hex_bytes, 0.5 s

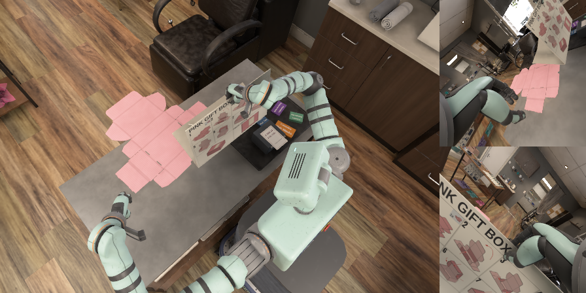R 78 859 644, -14 98 16, -67 -21 71, 0, tips 12 32 104, 17 42 104, 2 41 104. L -254 909 249, -2 98 17, 13 17 -98, 24, tips 12 -21 105, 18 -57 105, 4 -57 105. Base. Camera 1252, 4 89 46, 100 -4 0

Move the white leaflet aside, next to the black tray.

4899148558027E77D6FFF8008008008008008008008008008047FE7FE800800800B51800800800800800800800800800800800800
